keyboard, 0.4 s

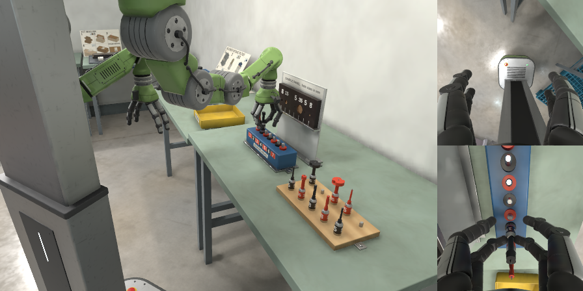R 189 468 1151, 0 100 0, -94 0 -35, 45, tips 18 -31 147, 18 30 147, -18 13 142, -18 -12 142. L -256 421 1024, 0 100 0, 86 0 -51, 126, tips 18 74 147, 18 -74 147, -18 -74 147, -18 74 147. Base. Camera 588, 0 44 90, 100 0 0

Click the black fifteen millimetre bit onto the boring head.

R> r2 middle 0 10 3 ring 0 -10 3
